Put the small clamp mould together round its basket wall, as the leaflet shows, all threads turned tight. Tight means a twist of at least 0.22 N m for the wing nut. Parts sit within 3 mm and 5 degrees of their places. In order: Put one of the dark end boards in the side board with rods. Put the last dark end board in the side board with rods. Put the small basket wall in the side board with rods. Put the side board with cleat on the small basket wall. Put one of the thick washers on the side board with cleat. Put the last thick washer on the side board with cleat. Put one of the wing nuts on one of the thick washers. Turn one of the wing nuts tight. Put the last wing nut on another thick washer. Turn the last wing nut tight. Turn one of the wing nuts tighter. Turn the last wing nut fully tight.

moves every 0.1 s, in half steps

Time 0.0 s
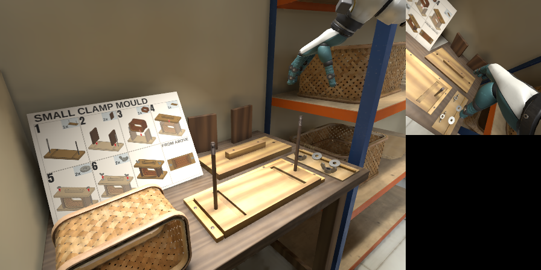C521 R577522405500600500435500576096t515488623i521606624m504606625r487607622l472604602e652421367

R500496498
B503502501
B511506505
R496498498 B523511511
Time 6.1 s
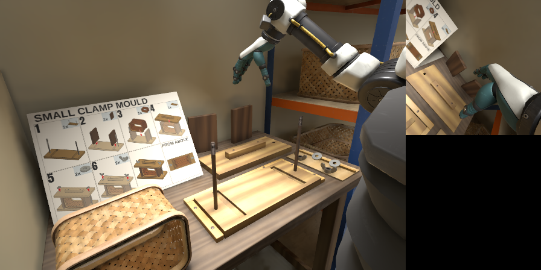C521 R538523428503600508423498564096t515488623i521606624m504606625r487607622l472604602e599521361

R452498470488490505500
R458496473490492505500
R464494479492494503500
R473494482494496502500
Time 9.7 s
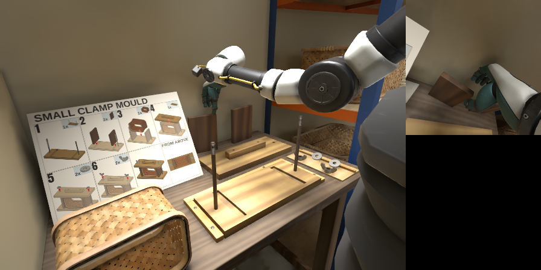C521 R505548450493598519465480591053t514513624i521581625m504580625r488581622l473583609e562516353

R500538496502498502500
R500554494
R500548496
R500538496
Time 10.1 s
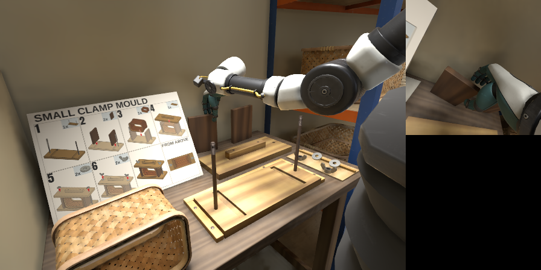C521 R504556450492598519464479591053t515513624i521581625m504580625r488581622l473583609e563517352

R500530496
R500514498
R500504498
hold
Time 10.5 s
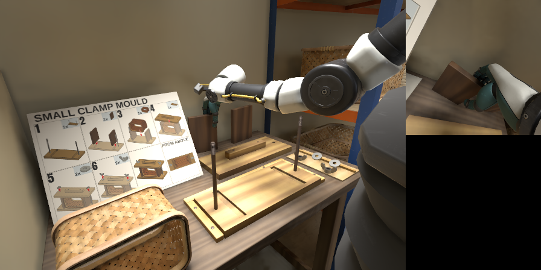C521 R504561450492598519464479591053t515513624i521581625m504580625r488581622l473583609e563517352

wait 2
Rt502516500i500490501m500491501r500489500
Rt503522500i502491501m499489500
Rt503526497i502484497m500485495r500489500
Rt504526494i501484496m500485494r500492500
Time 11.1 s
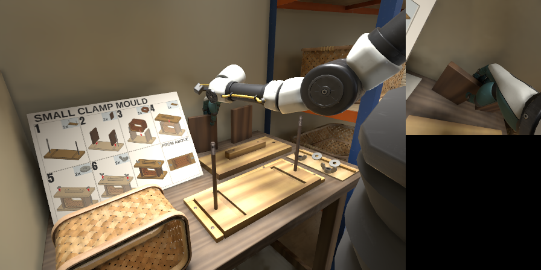C521 R504561450492598519464479591022t517533624i523570625m503569624r488571622l473583609e563517352

Rt503521494i499485496m501486494
Rt504526491i498485495m501487494
Rt503530488m501486493
Rt502530487
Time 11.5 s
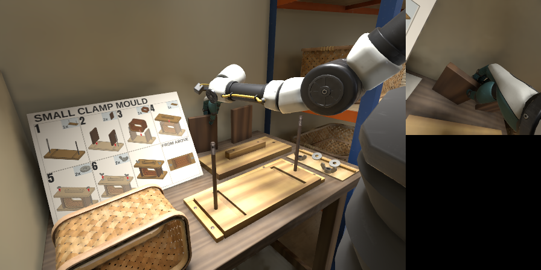C521 R505561450492598519464479591013t518537624i523565624m504565622r488566622l473583609e563517352

Rt501531486
Ri499485494
hold
hold
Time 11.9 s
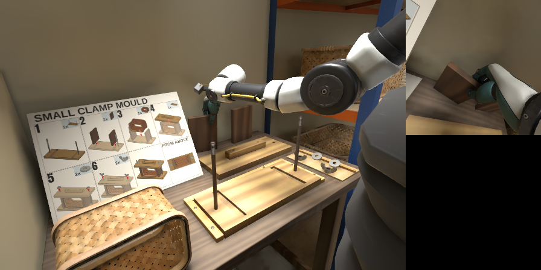C521 R504561450492598519464479591012t518538624i523566624m504565622r488565622l473583609e563517352

hold
hold
hold
hold
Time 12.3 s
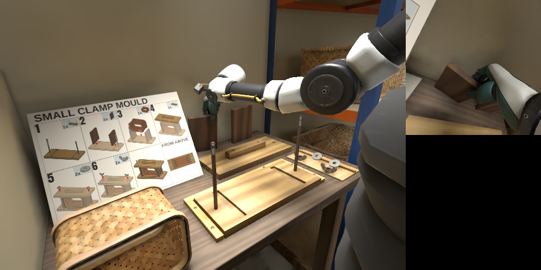C521 R504561450492598519464479591012t518538625i523566624m504564622r488565622l473583609e563517352

R503474492
R505452488
R509436481500492498500
R512440477498482498500
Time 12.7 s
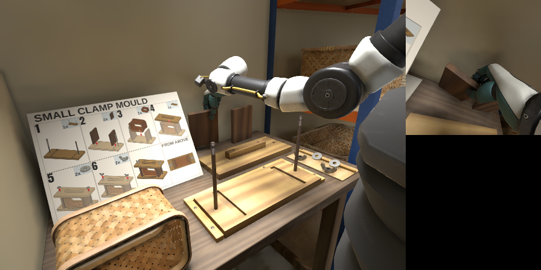C521 R506554448492598519461480590012t518538625i523565623m504563620r488565622l473583609e564519351

R520446472498470496500
R526454470498462496500
R531462464496458494500
R535468461496456494500
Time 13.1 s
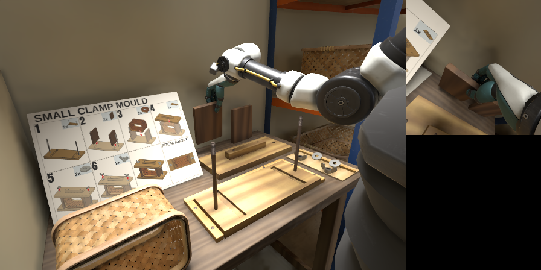C521 R510546442491599515440483579012t518538625i523565623m504563620r488565622l473583609e571522352

R537474459496456496500
R539476457496456496500
R541480457494456496500
R541484457494456496500
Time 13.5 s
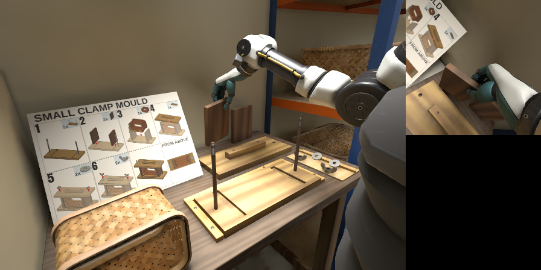C521 R518543434491599509420487559012t518538625i523565623m504563620r488565622l473583609e582524354

R545486455496456496500
R545488453496458496500
R545490453494458496500
R545492453494458494500
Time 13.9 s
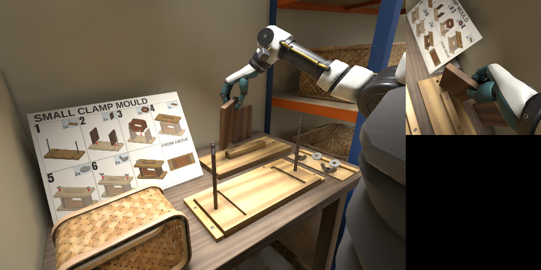C521 R526541426491600504407490534012t518538625i523565623m504563620r488565622l473583609e596524357

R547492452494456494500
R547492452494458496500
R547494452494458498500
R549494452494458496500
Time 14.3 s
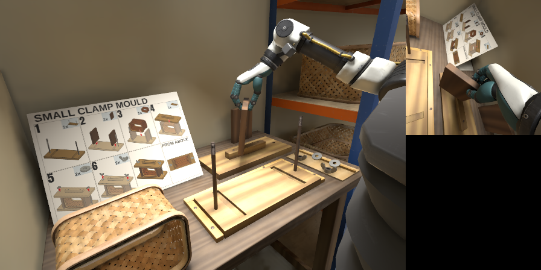C521 R535541417494600500400494507012t518538625i523565623m504563620r488565622l473583609e609521360

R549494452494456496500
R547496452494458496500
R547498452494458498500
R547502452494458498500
